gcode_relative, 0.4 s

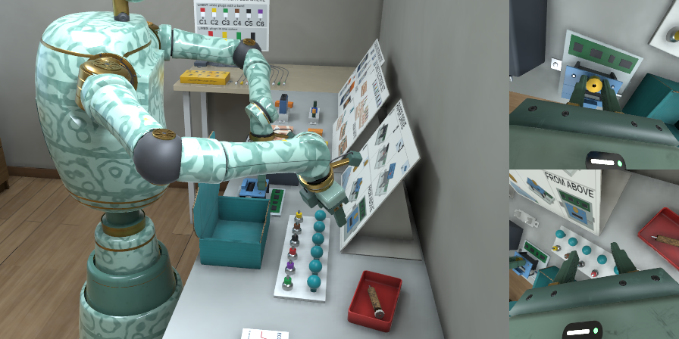R 548 -317 141, 33 40 -85, 49 -85 -20, 60. L 405 -12 58, 1 -1 -100, -8 -100 1, 27. Base. Camera 352 -1306 721, 2 90 -43, 100 -2 0

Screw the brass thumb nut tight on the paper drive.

T2 G91 G1 X0.3 Y-0.8 Z-0.1 A0.4 B-0.2 C-47.3 S0.0
